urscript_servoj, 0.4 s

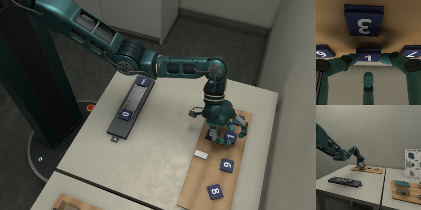R joints -18 50 53 -36 -93 -48, 720 133 797, 58 12 -80, 21 94 29, 38, tips 0 -30 153, 27 15 153, -19 11 151. Torso joints 536. Camera 773 -390 1606, -32 49 -81, 83 55 0
servoj([-0.3193, 0.8722, 0.9282, -0.6246, -1.6178, -0.8392])
rq_move(189)
set_thumb([0.000, -0.030, 0.153])
set_index([0.027, 0.015, 0.153])
set_middle([-0.019, 0.011, 0.151])
set_torso([0.536])

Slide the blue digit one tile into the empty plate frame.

servoj([-0.3209, 0.8783, 0.9341, -0.6274, -1.6339, -0.8399])
rq_move(216)
set_thumb([0.000, -0.025, 0.151])
set_index([0.021, 0.012, 0.151])
